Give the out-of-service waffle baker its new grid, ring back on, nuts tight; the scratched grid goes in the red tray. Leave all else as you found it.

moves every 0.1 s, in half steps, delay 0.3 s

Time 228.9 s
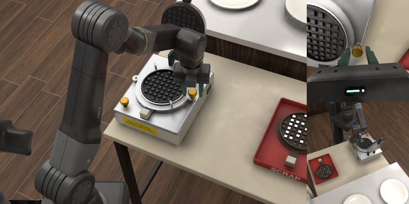C552 R509795483500600500600500505042e457674439

R497498497500392500500
R499498498500392500500
R499498498500392500500
R497498499500392500500
R497498499500392500500
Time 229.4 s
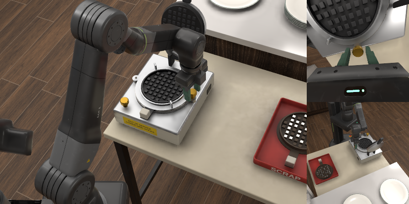C552 R509795483500600500547500589042e457674439

R497498499500392500500
R499498498500392500500
R497498499500392500500
R497498499500392500500
R497498499500392500500
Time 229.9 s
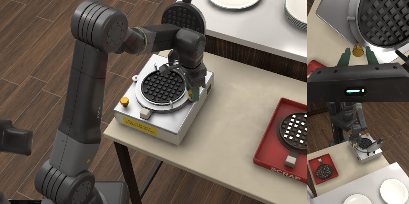C552 R509795483500600500447500585042e457674439

R499498498500392500500
R499500498500392500500
R497500499500392500500
R497498499502392499500
R497498499502392499500
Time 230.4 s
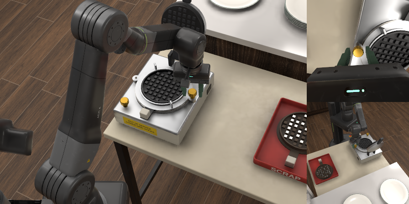C552 R509795483500600500400500497042e457674439

R497498497499392498500
R497498499499392498500
R497498499500392500500
R499498498500392500500
R499498498502392499473
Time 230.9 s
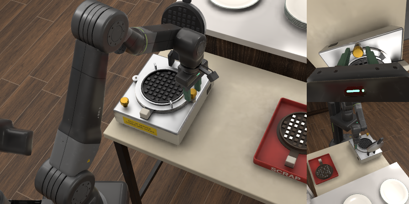C552 R509795483500600500452500412042e457674439

R497498499502392499500
R497498499500400500500
R497498499500438500500
R499498498500478500500
hold
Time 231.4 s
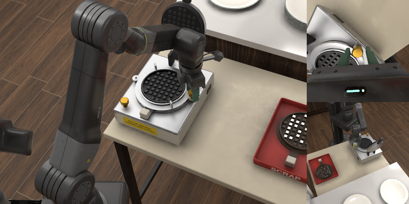C552 R509795483500600500551500414034e457674439

R499498498500500500490
R499498498500502500490
R499498498500508500490
R499498498500546500500
R499498498500588500500
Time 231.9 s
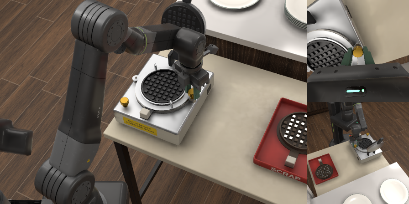C552 R509795484500600500566500424029e457674439

R499498498500606500500
R499498498500608500500
R499498498500608500500
R499498498500608500500
R499498498500608500500
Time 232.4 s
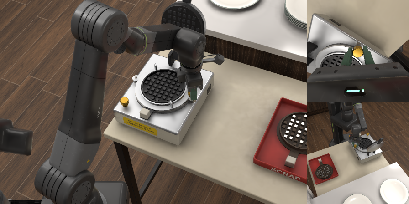C552 R509795484500600500505500400029e457674439

R499498498500608500500
R499498498500608500500
R499498498500608500500
R499498498500608500500
R499498498500608500500
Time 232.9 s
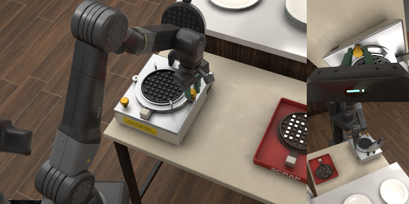C552 R509795483500600500411500454029e457674439

R499498498500608500500
R499498498500608500500
R499498498500608500500
R499498498500608500500
R499498498500608500500
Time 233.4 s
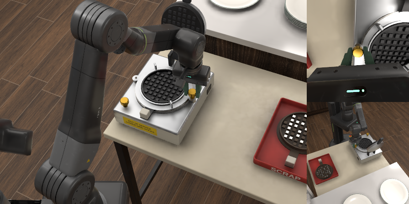C552 R509795483500600500410500544029e457674439

R499498498500608500500
R499498498500608500500
R499498498500610500500
R501498497500610500500
R501498497500608500500
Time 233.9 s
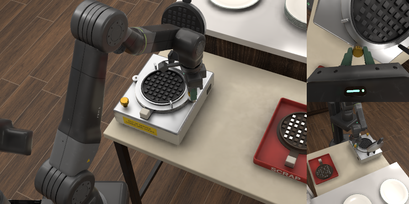C552 R509796483500600500492500600029e457674439

R501498497500608500500
R499498498500608500500
R499498498500608500500
R499498498500608500513
R499498498500608500500
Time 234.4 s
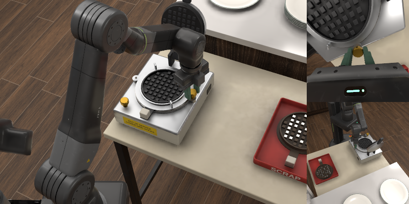C552 R509796484500600500588500548029e457674439

R499498498500600500500
R499498496500562500500
R499498496500522500500
hold
hold
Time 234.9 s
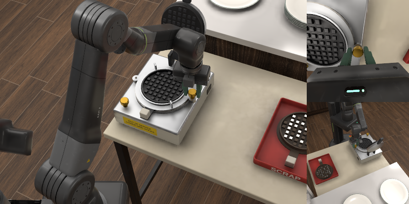C552 R509796483500600500592500462042e457674439

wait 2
R497498499500454500500
R497498499502406499500
R497498499502392499500
R499498498500392500500
R499498498500392500500
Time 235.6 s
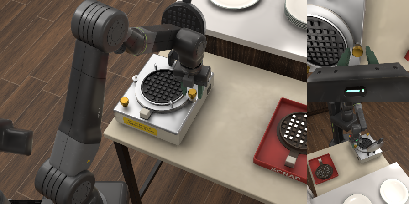C552 R509796483500600500597500474042e457674439

R497498499500392500500
R497498499500392500500
R497498499500392500500
R499498498500392500500
R497498499502392499500
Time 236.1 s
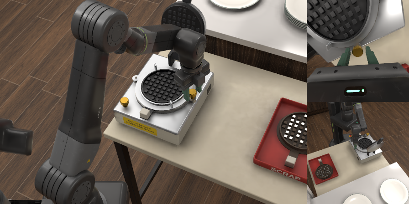C552 R509796483500600500564500577042e457674439

R497498499502392499500
R499498498499392498500
R499498498499392498500
R497498499500392500500
R497498499500392500500
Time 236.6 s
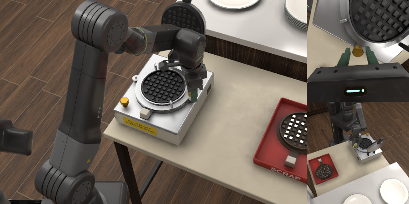C552 R509795483500600500465500594042e457674439

R497498499500392500500
R497498499500392500500
R499498498500392500500
R499498498500392500500
R497498499500392500500
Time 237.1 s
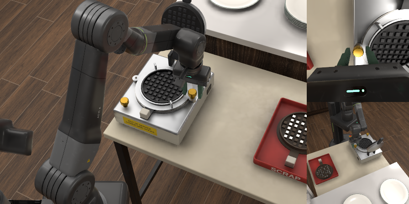C552 R509795483500600500402500518042e457674439

R497498499501392497500
R497500499501392497500
R497498497500392500500
R497498499500392500500
R499498498500392500500
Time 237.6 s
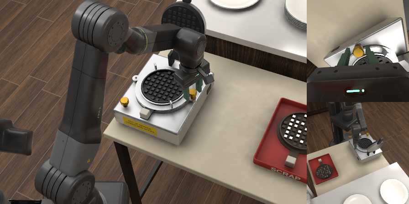C552 R509795484500600500428500431042e457674439

R497498499500392500473
R497498499500392500500
R497498499502400499500
R499498498502438499500
hold
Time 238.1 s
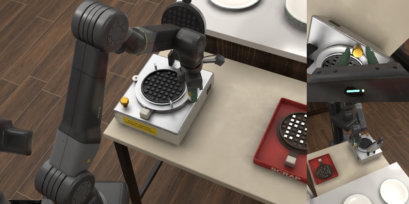C552 R509796483500600500533500406042e457674439

hold
R499498496500500500490
R499498496500500500490
R499498496500508500490
R499498496500546500500
R499498496500588500500
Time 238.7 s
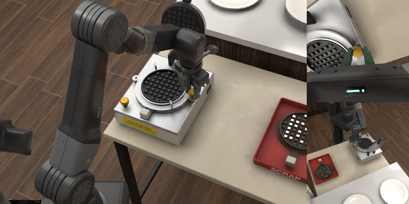C552 R509796484500600500566500425029e457674439

R499498498500606500500
R499498498500610500500
R499498498500610500500
R499498498500610500500
R499498498500610500500
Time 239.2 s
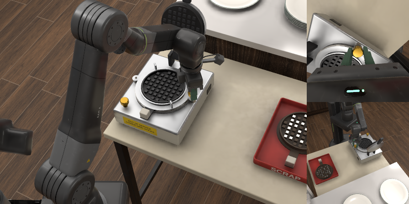C552 R509796484500600500496500400029e457674439

R499498498500610500500
R499498498500610500500
R499498498501610502500
R499498498501610502500
R499498498500610500500
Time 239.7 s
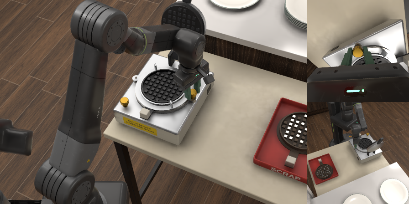C552 R509796483500600500412500453029e457674439

R499498498500608500500
R499498498501608502500
R499498498501610502500
R499498498500610500500
R499498498500608500500
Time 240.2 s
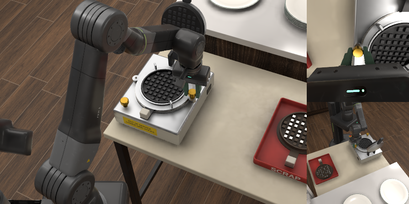C552 R509796483500600500415500553029e457674439

R499498498500608500500
R501498497500608500500
R501498497500608500500
R501498497502608499500
R501498497502608499500
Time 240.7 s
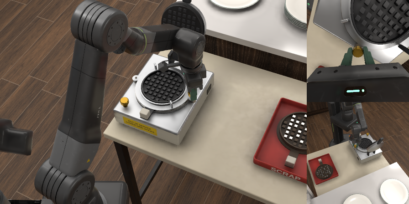C552 R509796483500600500503500600029e457674440

R501498497500608500500
R501498497500610500500
R501498497500610500500
R499498498500608500513
R499498498500608500500
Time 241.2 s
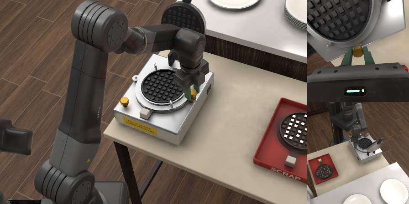C552 R509796484500600500588500548029e457674440

R499498496500600500500
R499498496500562500500
hold
hold
hold
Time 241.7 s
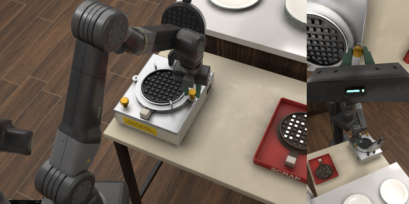C552 R509796484500600500592500462029e457674439

hold
hold
R499498498500454500500
R499498498500408500500
R497498499502394499500
R497498499502392499500
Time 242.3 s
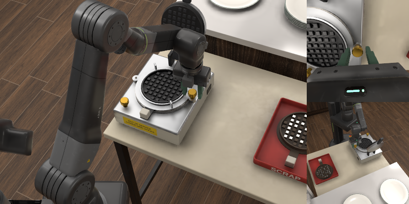C552 R509796483500600500597500475042e457674439

R497498499500392500500
R497498499500392500500
R497498499500392500500
R499498498500392500500
R499498498502392499500
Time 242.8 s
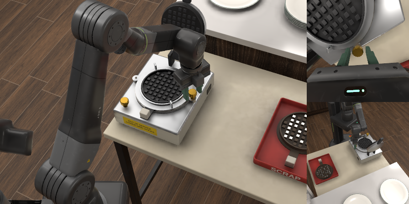C552 R509796483500600500571500570042e457674439

R497498499502392499500
R497498499499392498500
R497498499499392498500
R497498499500392500500
R499498498500392500500
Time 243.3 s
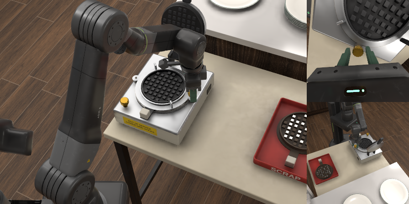C552 R509796483500600500476500597042e457674439

R499498498500392500500
R497498499500392500500
R497498499500392500500
R497498499500392500500
R497500499500392500500
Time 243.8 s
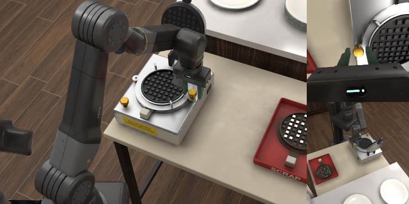C552 R509796483500600500404500528042e457674439

R497500499501392497500
R499498498501392497500
R499496496500392500500
R497498499500392500500
R497498499500392500500
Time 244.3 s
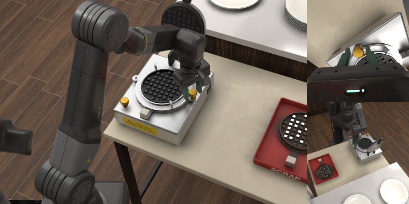C552 R509796484500600500427500431042e457674439

R497498499500392500500
R499498498500392500473
R499498498502392499500
R497498499502400499500
R497498499500438500500
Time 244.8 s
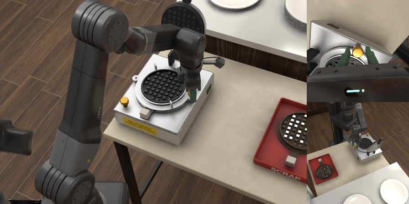C552 R509796483500600500523500403042e457674440

hold
hold
R497498497499500498490
R497498497499500498490
R499498496500508500490
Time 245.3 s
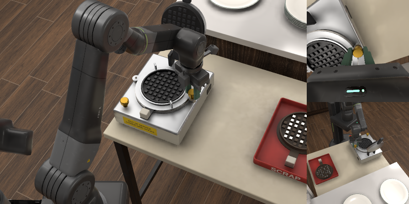C552 R509796484499600500565501424029e457674440

R499498496500546500500
R499498496500588500500
R497498497500606500500
R497498497500610500500
R497498497500610500500
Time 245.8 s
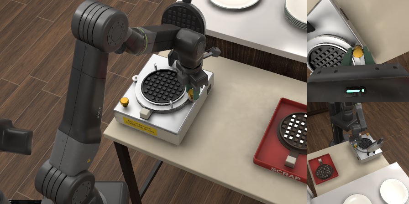C552 R509796484500600500546500411029e457674439

R497498497500608500500
R497498499500608500500
R497498499500608500500
R497498499500608500500
R497498499501608502500
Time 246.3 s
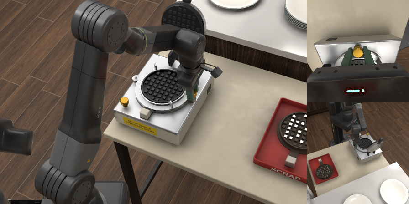C552 R509796483500600500446500416029e457674439

R498498501501608502500
R500498500500608500500
R500498500500608500500
R500498500500608500500
R500498500500608500500
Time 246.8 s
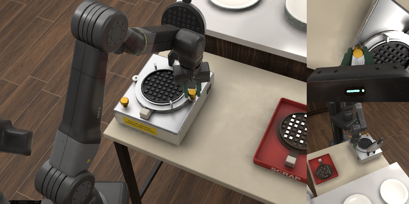C552 R509796483500600500401500514029e457674439

R500498500500610500500
R502498499500610500500
R502498499500608500500
R502498499502608499500
R502498499502608499500
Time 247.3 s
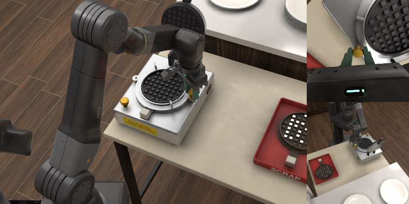C552 R509796483500600500453500588029e457674440

R501498497500608500500
R501498497500608500500
R501498497500608500500
R501498497500608500500
R501498496500608500500
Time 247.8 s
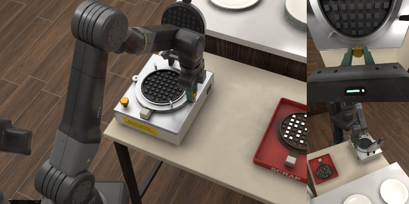C552 R509796484500600500561500579029e457674440

R501498496500610500513
R501498496500610500500
R501498496500600500500
R499498496500562500500
hold
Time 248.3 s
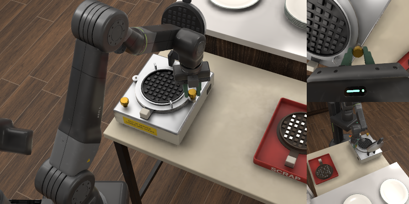C552 R509796484500600500600500498029e457674440

hold
R499498498500500500500
hold
hold
hold
R497500499500454500500
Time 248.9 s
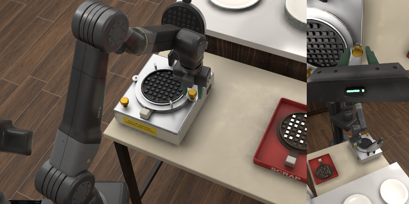C552 R509796483500600500592500461042e457674439

R497500499500408500500
R497498499502392499500
R497498499502392499500
R497498499499392498500
R497498499499392498500
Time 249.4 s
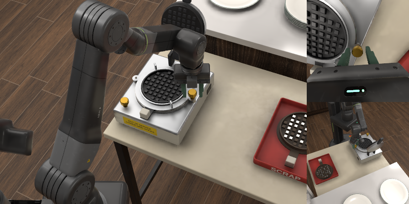C552 R509796483500600500599500515042e457674440

R497498499500392500500
R499498496500392500500
R499498498500392500500
R497498499500392500500
R497498499500392500500
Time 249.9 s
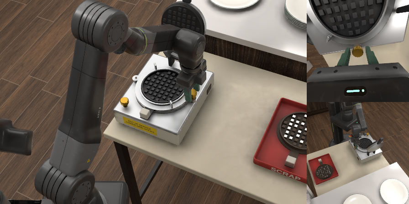C552 R509796483500600500537500593042e457674440

R497498499500392500500
R499498498500392500500
R499498498500392500500
R497498499500392500500
R497498499500392500500
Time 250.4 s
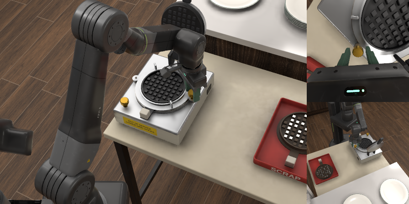C552 R509796483500600500438500579042e457674440

R497498499500392500500
R497498499502392499500
R497498499502392499500
R499498498499392498500
R499498498499392498500
